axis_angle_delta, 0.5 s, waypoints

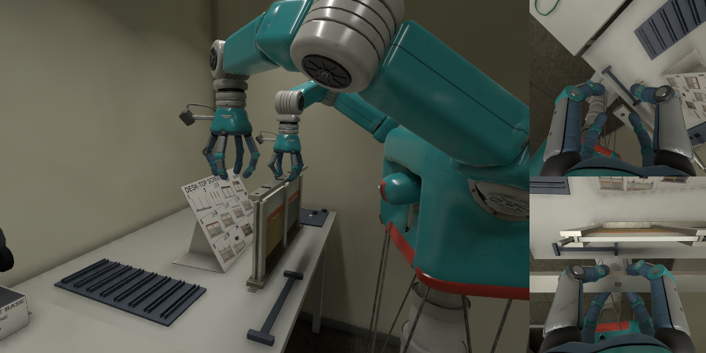R 412 -123 313, 1 0 -100, -83 -56 -1, 35, tips 0 -24 122, 25 0 122, 0 24 122, -25 0 122. L 500 152 372, 0 0 -100, 99 -11 0, 50, tips 0 32 123, 32 0 123, 0 -32 123, -32 0 123. Base. Camera 335 708 477, 16 -97 -19, -98 -17 3

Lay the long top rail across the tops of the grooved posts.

right position: 1.7 -16.1 2.5; rotation: -0.92 0.24 -0.32 0.5; gripper: 2.0; thumb: 0.0 2.3 -1.2; index: -3.2 0.0 -1.9; middle: 0.0 -3.2 -1.9; ring: 3.2 0.0 -1.9
left position: 0.0 0.0 0.0; gripper: 5.0; thumb: 0.0 0.0 0.0; index: 0.0 0.0 0.0; middle: 0.0 0.0 0.0; ring: 0.0 0.0 0.0
base: 0.0 0.0 0.0
